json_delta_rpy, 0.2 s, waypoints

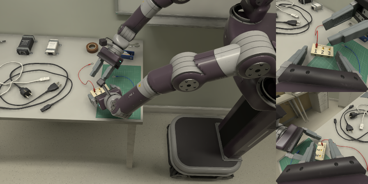R 653 -3 94, 52 66 -55, 79 -61 1, 44. L 638 37 39, 44 -68 -59, -84 -55 1, 94. Camera 513 578 834, -3 -57 -82, -100 -1 5

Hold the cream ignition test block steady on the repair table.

{"right": {"position": {"x": -0.3, "y": 0.3, "z": 0.2}}, "left": {"position": {"x": 2.9, "y": -9.2, "z": -13.3}, "rotation": {"roll": 0.0, "pitch": -0.2, "yaw": 0.2}}}
